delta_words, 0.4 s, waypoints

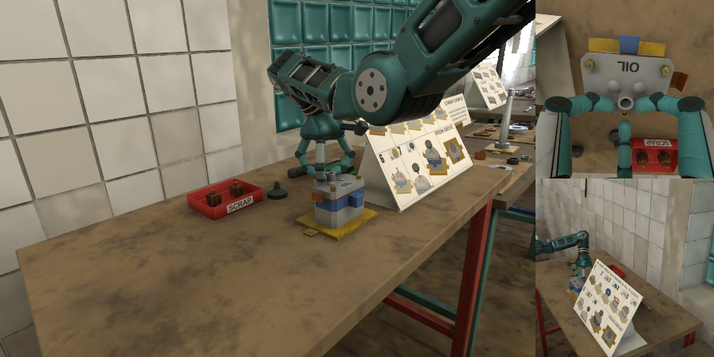R 105 254 683, 0 100 0, -97 -1 -26, 32, tips 0 -25 136, 21 12 136, -21 12 137. Base. Camera 346, -3 34 94, 100 8 0

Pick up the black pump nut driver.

R up 30 close 1t500501500i500500500m501500500 B500500500
